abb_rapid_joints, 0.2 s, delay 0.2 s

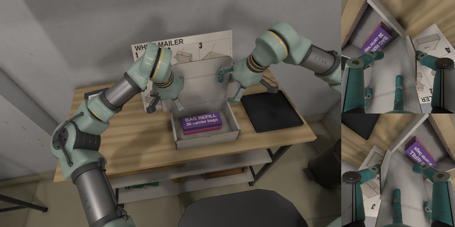R joints 95 31 -69 101 -136 118 106, 554 -108 199, 32 18 -93, -23 97 11, 73, tips 0 -45 147, 37 21 147, -40 20 147. L joints 92 29 -64 100 -141 123 103, 554 99 199, 32 -18 -93, 24 97 -11, 72, tips 0 45 147, 37 -21 147, -40 -20 147. Torso joints 297. Base. Camera 118 131 695, 60 -2 -80, -14 -99 -8
T_ROB_R: MoveAbsJ [94.9,31.5,-68.5,100.7,-135.6,118.1,105.9], vmax, fine, tool0;
T_ROB_R: g_MoveTo 72.8;
T_ROB_R: Set_thumb [0.0,-45.0,146.6];
T_ROB_R: Set_index [37.3,21.2,146.5];
T_ROB_R: Set_middle [-40.4,20.5,146.7];
T_ROB_L: MoveAbsJ [92.1,29.2,-64.3,100.3,-141.1,123.4,102.9], vmax, fine, tool0;
T_ROB_L: g_MoveTo 72.4;
T_ROB_L: Set_thumb [0.0,44.9,146.6];
T_ROB_L: Set_index [37.0,-21.3,146.7];
T_ROB_L: Set_middle [-40.1,-20.3,146.6];
Set_torso [296.7];
Set_base [0.0,0.0,0.0];

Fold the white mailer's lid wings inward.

T_ROB_R: MoveAbsJ [95.8,31.9,-70.4,104.7,-133.3,115.8,95.6], vmax, fine, tool0;
T_ROB_R: g_MoveTo 52.7;
T_ROB_R: Set_thumb [0.0,-38.9,145.6];
T_ROB_R: Set_index [31.6,17.9,145.5];
T_ROB_R: Set_middle [-31.6,18.7,145.6];
T_ROB_L: MoveAbsJ [93.4,29.6,-66.6,104.2,-138.3,121.0,92.7], vmax, fine, tool0;
T_ROB_L: g_MoveTo 50.9;
T_ROB_L: Set_thumb [0.0,36.1,145.7];
T_ROB_L: Set_index [26.8,-15.3,144.6];
T_ROB_L: Set_middle [-28.0,-15.8,144.6];
Set_base [0.0,0.1,0.0];
